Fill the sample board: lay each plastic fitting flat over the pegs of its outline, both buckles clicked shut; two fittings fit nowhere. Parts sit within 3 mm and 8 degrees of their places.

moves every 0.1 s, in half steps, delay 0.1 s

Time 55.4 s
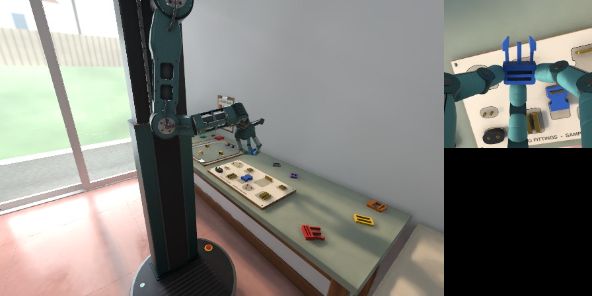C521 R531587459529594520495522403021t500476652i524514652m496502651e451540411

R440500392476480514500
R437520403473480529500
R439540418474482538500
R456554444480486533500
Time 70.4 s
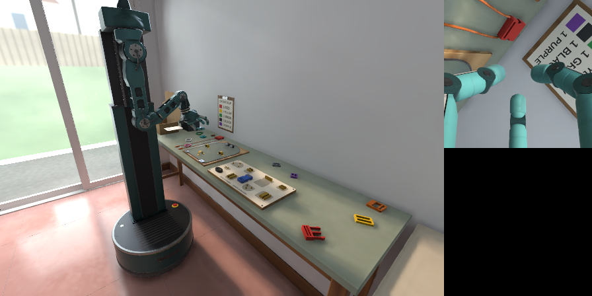C521 R473584575566557550528420554032t500476652i521512652m479512652e395566517

R518504543458458476500
R516506544456458479500
R515508542455458482500
R512510541455458487500
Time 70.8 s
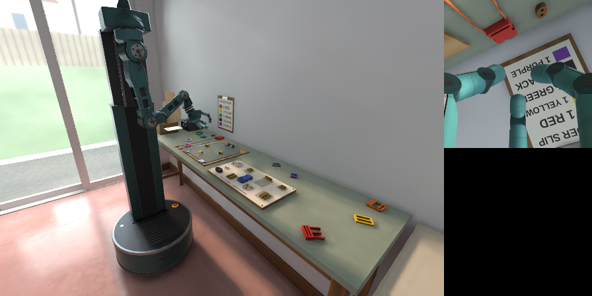C521 R476586585558564550492443582032t500476652i521512652m479512652e401565524

R513510543454458492500
R513510543453456495500
R511512542453456499500
R510512541455456503500
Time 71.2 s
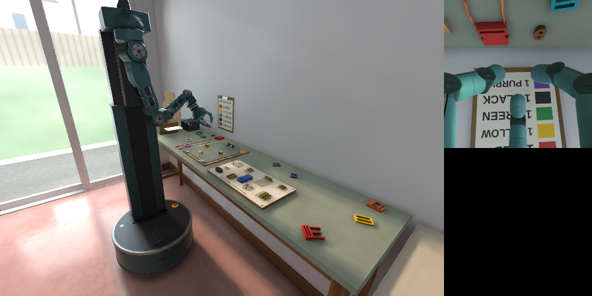C521 R478589594545579542463473589032t500476652i521512652m479512652e408563534

R509512539455454505500
R509514539455454510500
R509514539457454513500
R508516537459454517500
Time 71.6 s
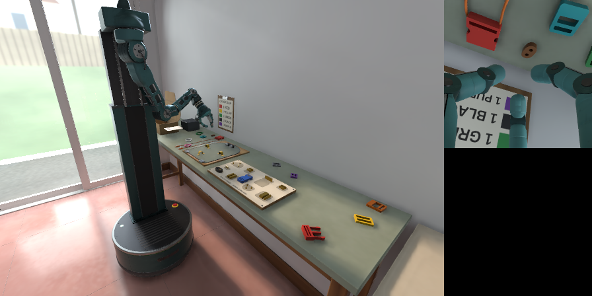C521 R479592601529591529439494579032t500476652i521512652m479512652e415557546

R508518537461454520500
R507520535464456521500
R506520534466460522500
R503524526473466520500
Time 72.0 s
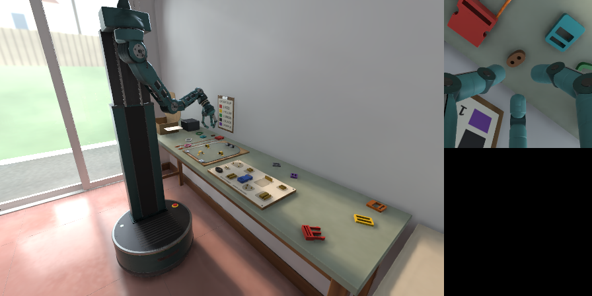C521 R480596608506600506416502554032t500476652i521512652m479512652e424548559

R502526520481476515500
R501518509489488509500
hold
hold
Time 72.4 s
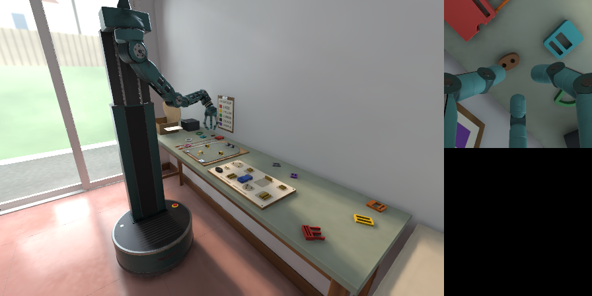C521 R480599610500600499411500546032t500476652i521512652m479512652e427543564

R500500500502500499500
R500500500
R502502499
R505514497
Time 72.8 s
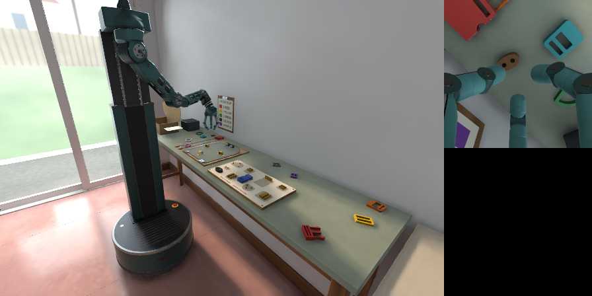C521 R481600610500600500411500546032t500476652i521512652m479512652e427543564

R511528496500498500500
R513534495
R510534494
R505534497
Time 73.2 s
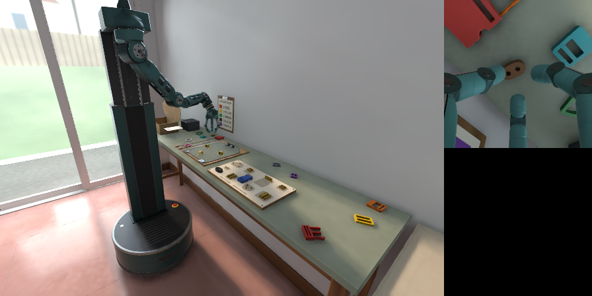C521 R483606609500600500411500546032t500476652i521512652m479512652e428542564

R502532499
R500524500
R500516500
R500508500
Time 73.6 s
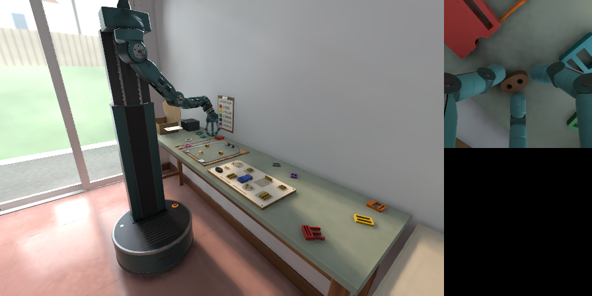C521 R483611609500600500411500546032t500476652i521512652m479512652e429541564

hold
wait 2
Rt500505500i496498500m504497500
R500502500i491495500m508495500
Rt500505500m504498500
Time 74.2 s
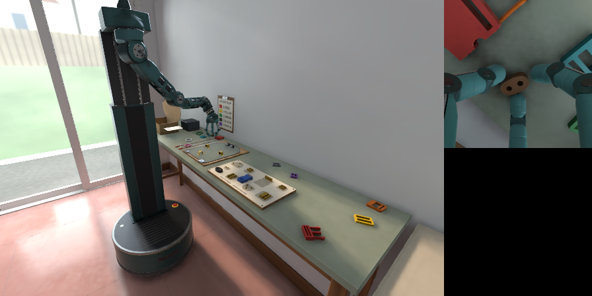C521 R483612609500600500411500546024t500479653i518510652m482510652e429541564

Rt500505500i496498500m504498500
Rt500503498i498499498m503498498
Rt500505497i496498497m506496496
Rm506496497
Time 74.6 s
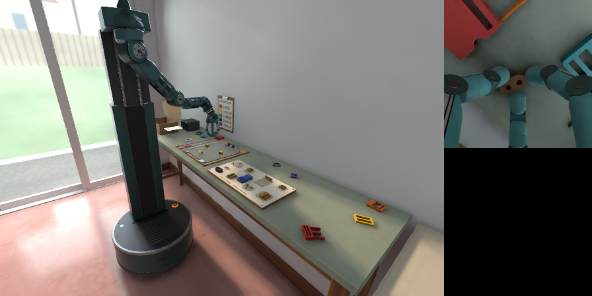C521 R483612609500600500411500546021t500481652i516509652m484509652e429541564

R500502500m505497498
hold
R500504500
hold
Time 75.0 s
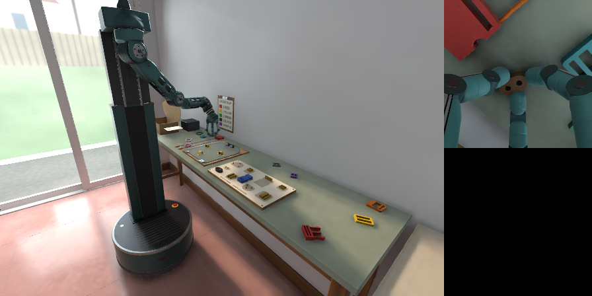C521 R483612609500600500411500546020t500481652i515509652m484509652e429541565

hold
R500504500501498502500
hold
R498504501500500500500
hold
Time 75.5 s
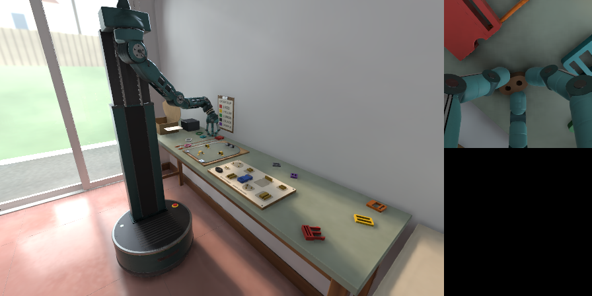C521 R483612609500600500411500545020t500481652i515509652m484509652e429541564

hold
R500492500
R500478496502500499500
R510458478508506493500
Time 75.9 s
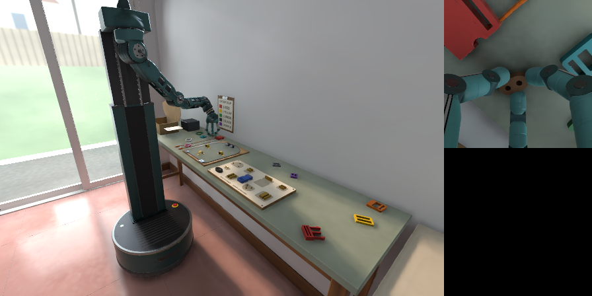C521 R483610609501600501411500545020t500481652i515509652m484509652e429543563

R518446455515514487500
R527444427522522478500
R534450402525528472500
R536458387526532469500
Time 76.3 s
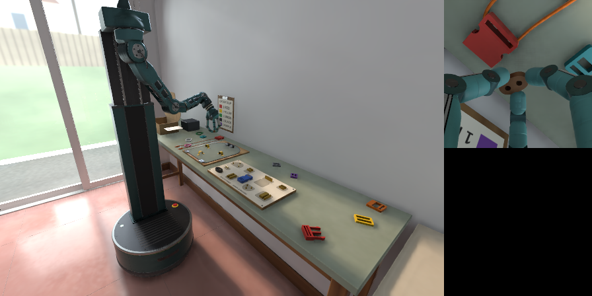C521 R489599595516598514419505558020t500481652i515509652m484509652e422554549

R536466382525534467500
R535472381521536469500
R532476380519538473500t500504499m505496498
R531480381515538478500m505496498
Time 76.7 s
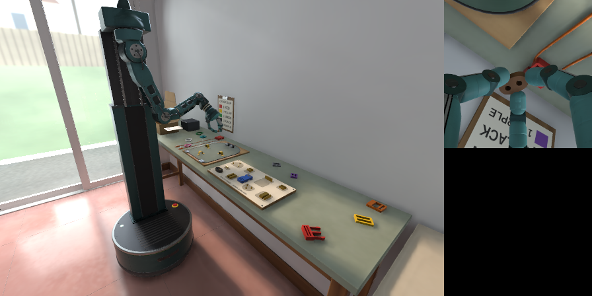C521 R497592571541588522438510578020t500481652i515509652m484509652e413562532

R528482380512538481500m505496498
R525484379508540486500m505496497
R525486379507540492500i497498499m505496497
R522488379503540498500m505496497
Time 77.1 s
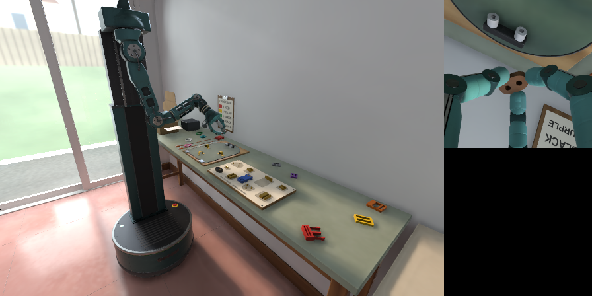C521 R504588542556582514466508594020t500481652i516509652m484509652e409564524

R520490378502540503500m504496498
R518494379502540511500m504496498
R515496378503540517500m504496498
R514498376502540524500m504496498
